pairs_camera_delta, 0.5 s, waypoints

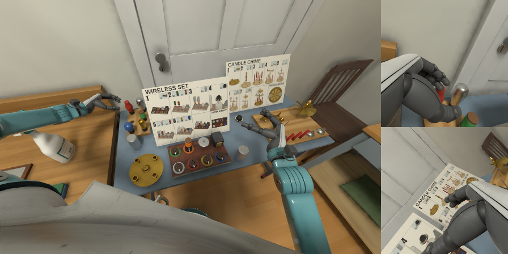R 239 -32 481, -59 -61 53, 81 -44 40, 96, tips 15 -12 123, 21 106 124, 4 106 125. L -375 -119 668, 83 10 54, 26 79 -56, 43, tips 15 -18 125, 21 -76 125, 4 -76 125. Base. Camera 626, 0 -60 -80

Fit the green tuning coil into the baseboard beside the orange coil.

L: position x=+83 y=+21 z=+46 rotation rx=+0.0 ry=+1.0 rz=+1.4 grip=+1 thumb thumb_x=+0 thumb_y=+0 thumb_z=+0 index index_x=+0 index_y=+0 index_z=+0 middle middle_x=+1 middle_y=-1 middle_z=+0 | base forward=+0 left=+0 turn_left=+0.0
